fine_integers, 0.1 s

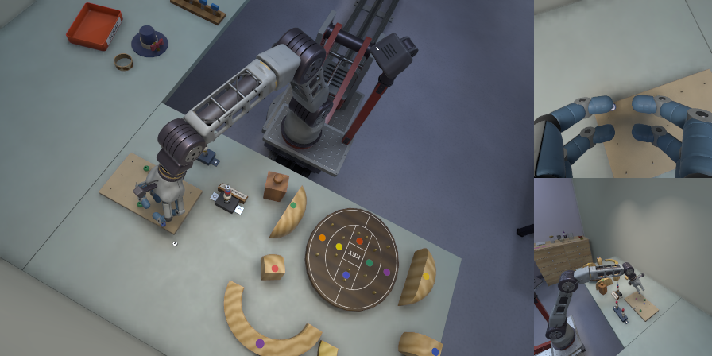R 939 -207 893, 42 -14 -89, -31 -95 0, 19, tips 18 -18 131, 18 18 131, -18 17 130, -18 -18 131. Base. Camera 1119 85 1781, -41 -8 -91, -45 89 12
93901,-20691,89274,29508,-4760,6953,1939,1842,-1784,13097,1842,1755,13054,-1842,1744,13038,-1842,-1758,13053,0,0,0

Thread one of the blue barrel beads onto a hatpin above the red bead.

96305,-19740,86670,29638,-4283,7162,1924,1842,-1821,13094,1842,1794,13066,-1842,1759,13048,-1842,-1773,13063,1,1,0
